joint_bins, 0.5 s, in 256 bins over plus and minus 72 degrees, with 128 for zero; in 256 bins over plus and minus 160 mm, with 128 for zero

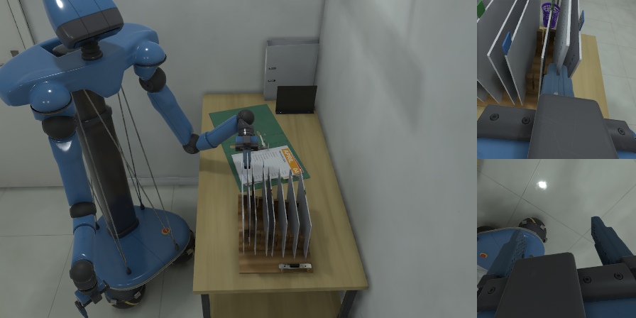R joints 31 14 90 0 -104 -31, 460 -443 713, 0 0 -100, 0 -100 0, 94. L joints 30 19 115 64 -97 -46, 574 272 1015, 63 -66 -40, -73 -69 -2, 2. Torso joints 576. Base. Camera 1364 -660 2155, -50 55 -67, 74 67 1

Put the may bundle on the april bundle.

128 128 128 128 128 128 255 144 146 139 155 125 154 0 128 128 128 128
